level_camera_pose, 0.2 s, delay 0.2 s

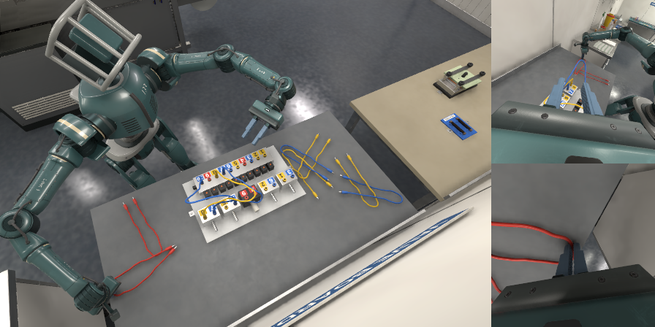R -483 1061 46, -14 99 8, -49 0 -87, 5. L 25 694 495, -57 40 -72, -78 0 62, 32. Base. Camera 1955, 1 87 50, 100 -1 0
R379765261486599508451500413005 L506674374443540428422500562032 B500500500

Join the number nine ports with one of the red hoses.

R380755263489599507451501413000
